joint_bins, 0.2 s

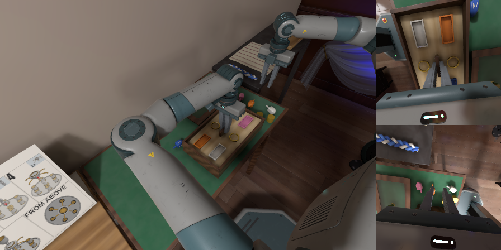R joints 100 68 -92 111 -84 95 -52, 529 -421 132, 0 0 -100, -100 -9 0, 28. L joints 94 4 -91 99 95 -87 9, 503 -107 83, -3 -2 -100, 100 9 -4, 12. Torso joints 589. Base. Camera 229 284 702, 50 -37 -78, -66 -75 -7

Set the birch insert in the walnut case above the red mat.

128 128 128 128 128 128 128 55 127 125 123 129 123 129 131 0 128 128 128 128
